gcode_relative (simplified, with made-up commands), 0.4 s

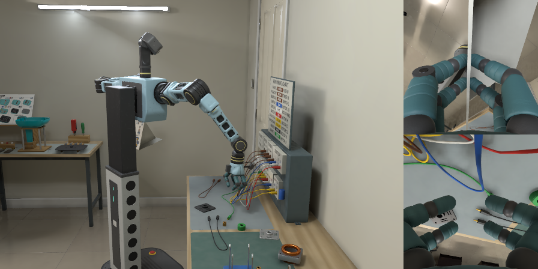R 167 -623 111, -7 3 -100, -25 -97 -1, 31, tips 19 -24 109, 19 23 109, -19 24 109, -19 -24 109. L 247 518 360, -25 0 -97, 97 0 -25, 0, tips 19 4 129, 19 -8 129, -19 -9 130, -19 3 129. Base. Camera -917 -1800 713, 59 78 -21, 80 -60 1

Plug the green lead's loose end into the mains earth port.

T1 G91 G1 X-30.2 Y-18.6 Z-46.5 A0.3 B-0.2 C31.4 S30.6
